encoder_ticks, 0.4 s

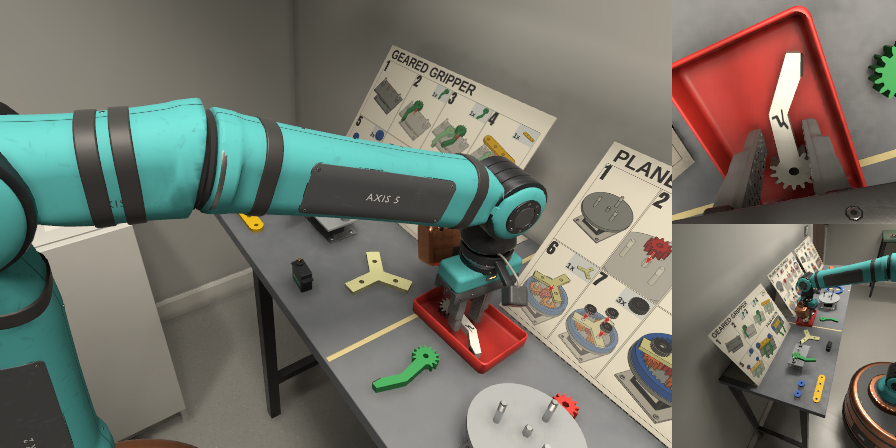R joints 20 0 108 0 72 -94, 606 -201 22, 0 0 -100, -96 28 0, 31. Camera 123 -422 568, 54 58 -61, 75 -66 3
2278,2046,3280,2049,2866,980,31

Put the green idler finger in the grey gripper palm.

2286,2015,3219,2050,2958,1097,31
